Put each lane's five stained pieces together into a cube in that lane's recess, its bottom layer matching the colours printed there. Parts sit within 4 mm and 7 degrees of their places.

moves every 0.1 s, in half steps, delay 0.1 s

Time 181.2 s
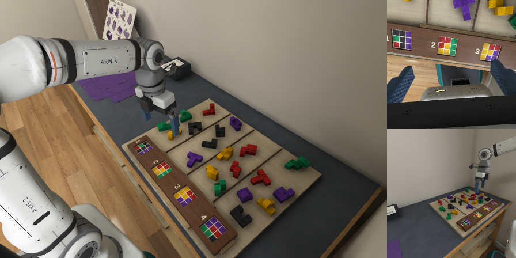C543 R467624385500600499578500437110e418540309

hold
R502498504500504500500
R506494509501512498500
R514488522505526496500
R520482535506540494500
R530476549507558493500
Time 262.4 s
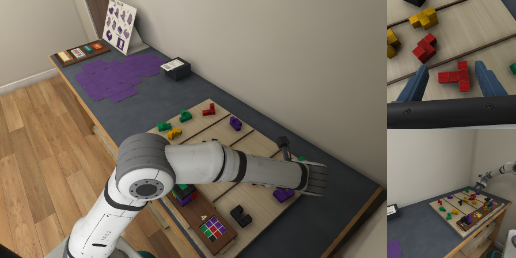C543 R544662368475571566594501535066e473584315

hold
R500524500499502502500
R500548500
R500558500
R500552500
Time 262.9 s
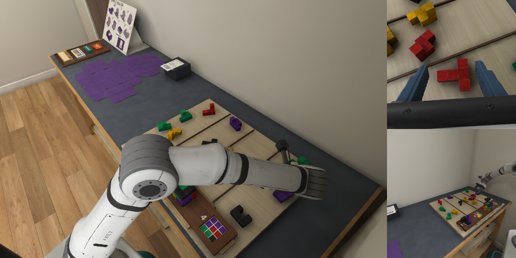C543 R544668368475571566594502534066e476586316

R498542499
R501530498
R498516499
R498504499
hold
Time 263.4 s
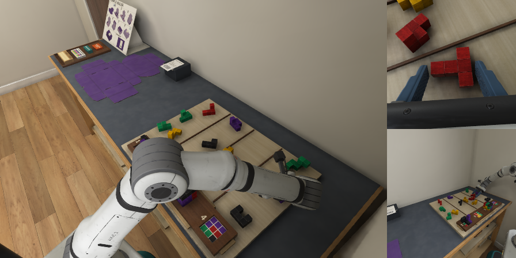C543 R544676368475571566594502534066e478588316

R500498500500502500483
hold
hold
hold
hold
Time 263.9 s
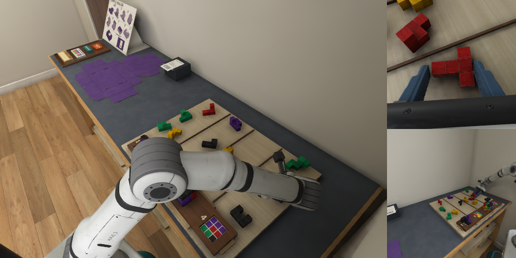C543 R544676368475571566594502533057e478587316

hold
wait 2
R500486500500500500490
R502470501
R500440500
R500418500
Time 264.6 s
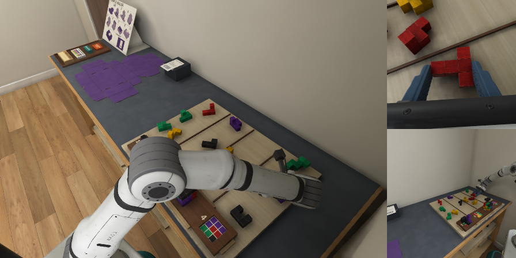C543 R544672368476571566594502533056e475586316

R500406500
R497410501500498500500
R491430503498496499500
R481456507492490497500
R458480515486480493500
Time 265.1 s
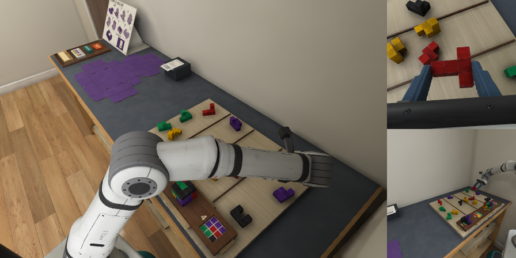C543 R543651369475572565594501535056e468581316

R433494525476468489500
R403498534467454481500
R384500540460442473500
R372500544460438466500
R369500545463436461500
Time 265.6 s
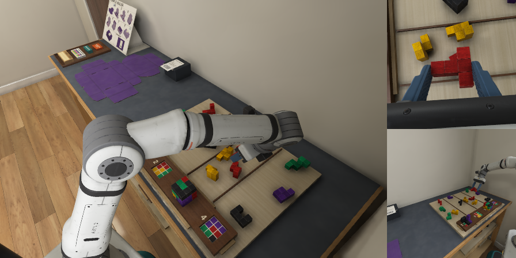C543 R520649377470590531574501568056e451574323

R367498544468436457500
R369498545473436453500
R369498545480436451500
R369500545486434449500
R367500544494434448500
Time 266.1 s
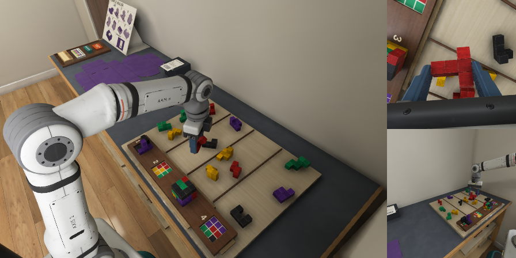C543 R486649389505600498524501597056e425567317

R368498546500436447500
R368498546506436448500
R370500547512436450500
R377500543516440455500
R388500538519446460500
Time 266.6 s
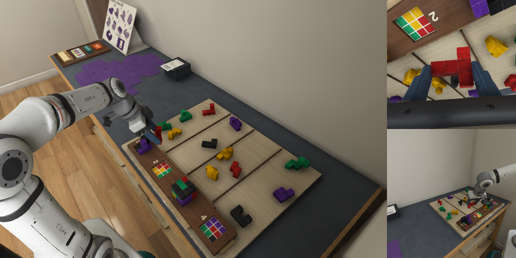C543 R451649401548586517465501594056e417567302

R412502530517458471500
R437504523513470480500
R467514514508482491500
R488526507505492496500
R499534502
